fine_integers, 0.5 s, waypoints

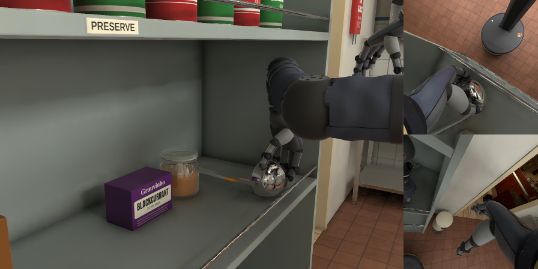R 386 -223 259, 0 0 -100, 91 -42 0, 96, tips 15 -12 123, 21 106 124, 4 106 125, -13 107 122, -28 104 102. L 538 31 56, 18 61 -77, 32 70 63, 68, tips 15 -5 124, 21 -84 125, 4 -90 125, -12 -83 122, -27 -85 109. Camera 241 792 339, 53 -82 -24, -84 -54 0
38642,-22306,25932,-26482,-16854,-16,9600,1494,-1204,12306,2111,10565,12424,396,10633,12532,-1253,10669,12163,-2814,10436,10223,53825,3134,5561,5696,28483,10460,6771,1518,-453,12441,2087,-8450,12542,418,-8997,12545,-1231,-8331,12150,-2745,-8522,10924

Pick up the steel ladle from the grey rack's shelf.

38593,-22315,25896,-26487,-16848,-9,9600,1492,-1200,12307,2113,10562,12425,393,10631,12533,-1256,10666,12164,-2816,10434,10224,53936,2946,5761,4956,29771,6212,4929,1608,-2100,12409,2110,-7504,12553,414,-8653,12524,-1234,-8360,12149,-2754,-8576,10915
